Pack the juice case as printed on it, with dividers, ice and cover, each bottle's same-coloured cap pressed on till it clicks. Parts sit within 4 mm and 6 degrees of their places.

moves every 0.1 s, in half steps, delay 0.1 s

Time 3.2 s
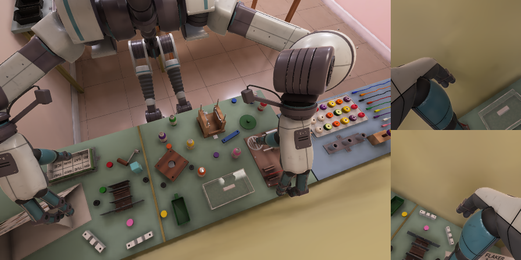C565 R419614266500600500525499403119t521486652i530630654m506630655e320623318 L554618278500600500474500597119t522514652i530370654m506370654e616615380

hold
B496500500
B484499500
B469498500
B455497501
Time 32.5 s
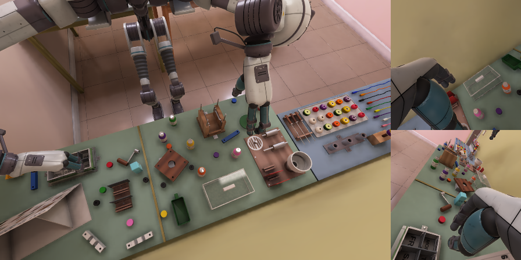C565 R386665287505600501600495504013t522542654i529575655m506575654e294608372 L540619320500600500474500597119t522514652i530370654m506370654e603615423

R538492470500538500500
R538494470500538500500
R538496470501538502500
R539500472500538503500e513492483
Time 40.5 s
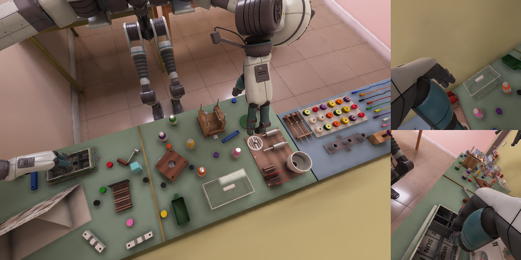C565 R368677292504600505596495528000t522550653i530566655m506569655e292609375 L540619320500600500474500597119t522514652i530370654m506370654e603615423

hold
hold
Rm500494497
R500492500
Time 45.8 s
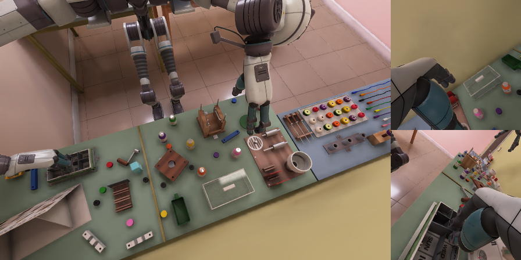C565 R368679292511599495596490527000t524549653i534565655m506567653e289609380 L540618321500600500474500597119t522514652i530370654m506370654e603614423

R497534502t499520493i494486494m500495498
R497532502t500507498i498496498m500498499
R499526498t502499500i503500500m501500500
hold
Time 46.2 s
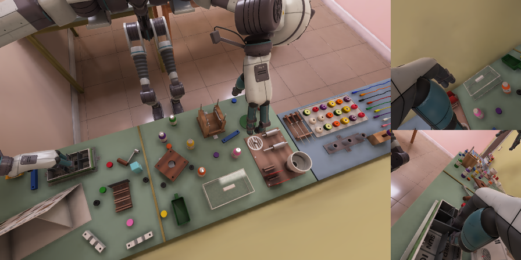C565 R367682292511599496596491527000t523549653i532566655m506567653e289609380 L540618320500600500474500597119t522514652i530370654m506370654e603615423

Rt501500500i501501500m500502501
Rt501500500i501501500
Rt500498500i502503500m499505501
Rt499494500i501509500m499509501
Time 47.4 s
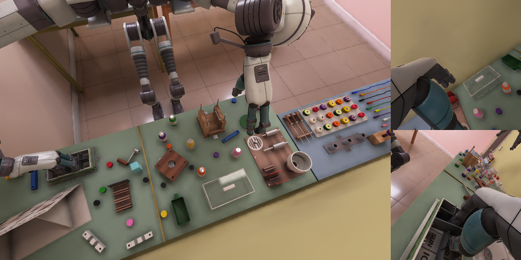C565 R367682292511599496596491527020t521541653i528581654m506582656e289610380 L540618320500600500474500597119t522514652i530370654m506370654e603614423

R501480509478496504500i501494500m500497500
R502476513472494506500m500495499
R502480513475494506500m500495499
R500488507485498503500i501499500m500495499
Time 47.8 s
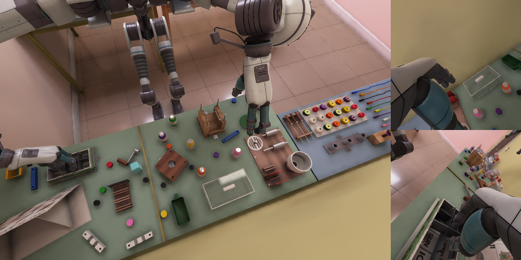C565 R367679293508598480595499531015t521541653i529575655m506579655e286608385 L540618320500600500474500597119t522514652i530370654m506370654e603614423

hold
hold
Rt500502500i500498500m500498500
Rt500505500i500494500m500495500
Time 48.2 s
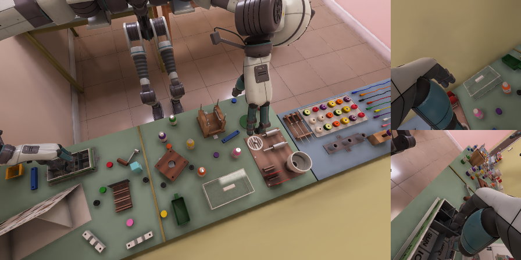C565 R367678293507597476595501531013t521541653i530575655m506575655e284606388 L540619320500600500474500597119t522514652i530370654m506370654e603614423

Rt500505500m500494500
Rt500505500i500494500m500494500
Rt500505500i500494500m500494500
Rt500505500m500495500
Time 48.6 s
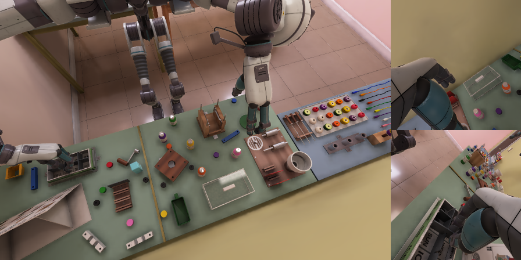C565 R367678293507597477595501531001t521547654i530568655m506568655e284606388 L540618320500600500474500597119t522514652i530370654m506370654e603614423

Rt500503499i500497499m500499499
R500500500t501510496i499494497m501498498
Rt502516494i499490496m501496497
Rt502516494i499489495m501495497
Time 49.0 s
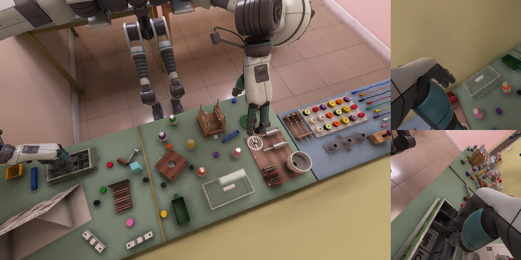C565 R367677293507597477595501531000t521548653i530567655m506567655e284606388 L540618320500600500474500597119t522514652i530370654m506370654e603614423

Rt502516494m500494497
hold
Ri500489496
hold
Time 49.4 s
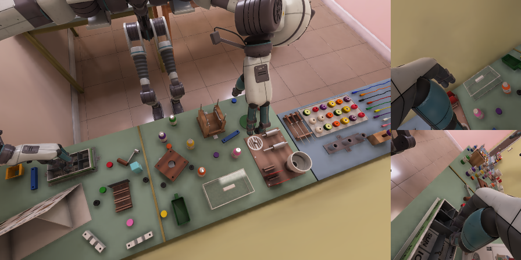C565 R367677293507597477595501531000t521549653i530566655m506567654e284606388 L540618320500600500474500597119t522514652i530370654m506370654e603614423

hold
hold
hold
R500496500
R500492500
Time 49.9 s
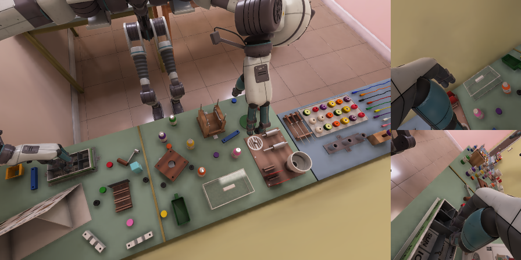C565 R367677293507597477595501531000t522549653i531566655m506567654e284606388 L540618320500600500474500597119t522514652i530370654m506370654e603614423

R500492497507500502500
R501494494514500505500
R502492493523498508500
R502488493527500510500e529500449
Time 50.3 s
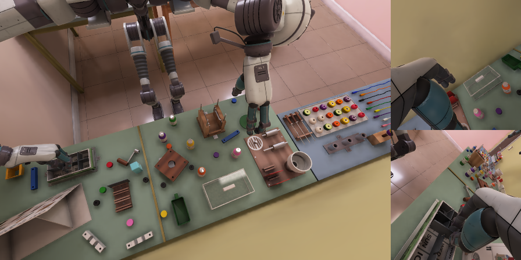C565 R367676293505598483595501531000t522549653i531566655m506567654e286607385 L540618320500600500474500597119t522514652i530370654m506370654e603614423

R502486493524500509500
R500484497518500507500
R500492500510500503500
hold
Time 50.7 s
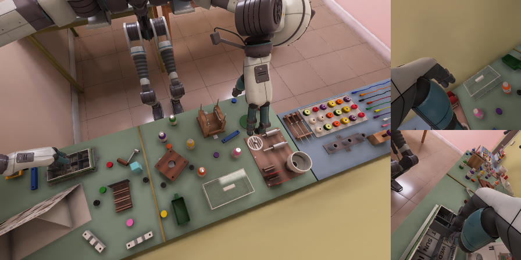C565 R367673293500600499595500532000t522549653i531566655m506567654e291607377 L540619320500600500474500597119t522514652i530370654m506370654e603614423

R500500500
hold
hold
R500508497499500496500
R500516493499498491500
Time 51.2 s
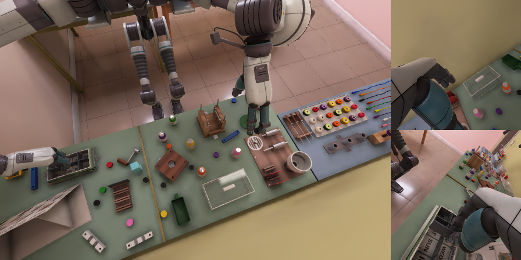C565 R367673293500600499595500532000t522549653i531566655m506567654e291607376 L540618320500600500474500597119t522514652i530370654m506370654e603614423

R498514494500498493500
hold
hold
hold
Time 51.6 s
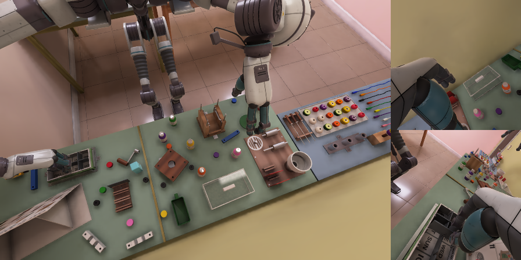C565 R367675292504600499594496533000t522549653i531566655m506567654e291608376 L540619320500600500474500597119t522514652i530370654m506370654e603614423

hold
R503502500
R503506500
R500510500
R500512500
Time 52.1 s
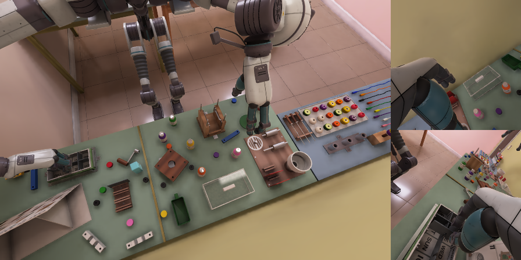C565 R368676292504600499594496533000t522549653i531566655m506567654e291608376 L540618320500600500474500597119t522514652i530370654m506370654e603614423

R500508500
Ri499488495
R500504500
hold
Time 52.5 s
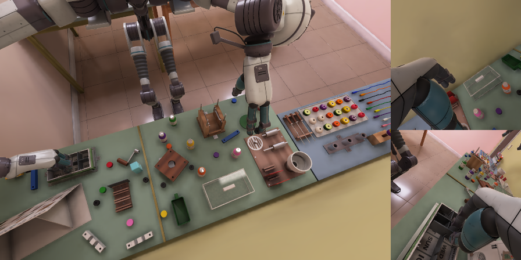C565 R368677292504600499594496533000t522549653i531566655m506566654e291609376 L540618320500600500474500597119t522514652i530370654m506370654e603614423

R500502500
R500492500
R500482500
R498482504
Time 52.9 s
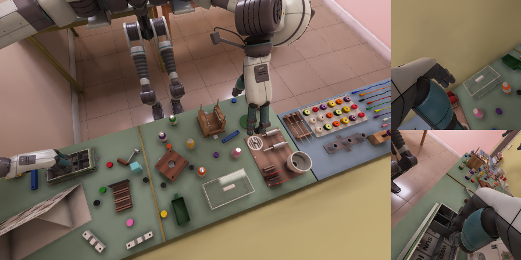C565 R368676292504600499594496533000t522549653i531566655m506567654e291609376 L540619320500600500474500597119t522514652i530370654m506370654e603614423

R498490507
R498498507
hold
hold
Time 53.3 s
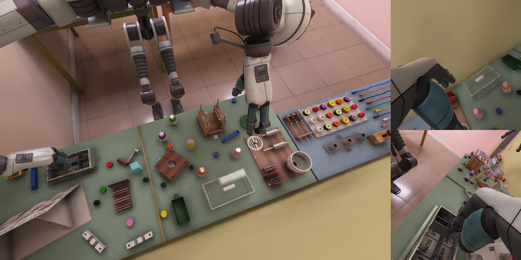C565 R368674293504600499594497533000t522549653i531566655m506567654e290608377 L540618320500600500474500597119t522514652i530370654m506370654e603614423

hold
R499504496502498496500
R500506490505498494500
R501506492504498495500
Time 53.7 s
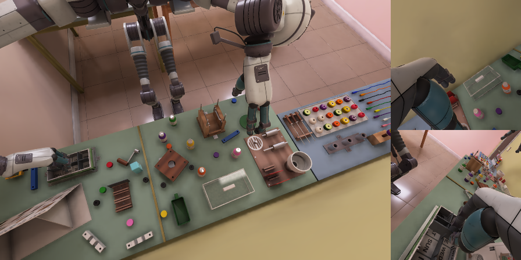C565 R367674292506600500594494533000t522549653i531566655m506567654e291608377 L540618320500600500474500597119t522514652i530370654m506370654e603614423

hold
R500500500
hold
hold
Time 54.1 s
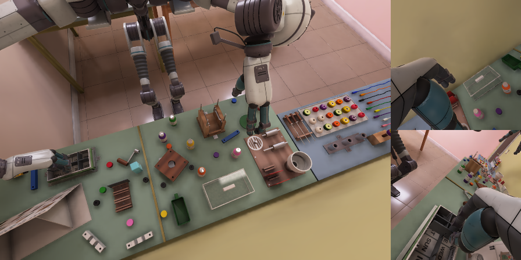C565 R368675292507600501594493534000t522549653i531566655m506567654e292609375 L540618320500600500474500597119t522514652i530370654m506370654e603614423

R500502500501502502500
R502506499500502503500
R502510499498502501500
R500512500
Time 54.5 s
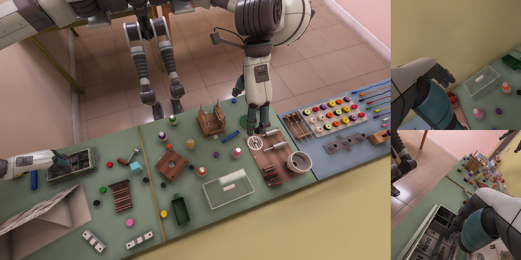C565 R368676291506600501594494533000t522549653i531566655m506567654e292609375 L540618320500600500474500597119t522514652i530370654m506370654e603614423

R498508501
hold
hold
R500512500499500498500t502518494i499486495
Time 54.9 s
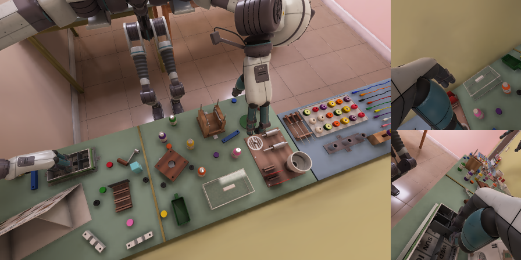C565 R368677292506600501594494532000t522549653i531566655m506567654e291609376 L540618320500600500474500597119t522514652i530370654m506370654e603614423

R500524500496500498500t503523491i498483493m501492497
R498526501t503524490
R498520501t503525490i499483492
R498518501m500492496
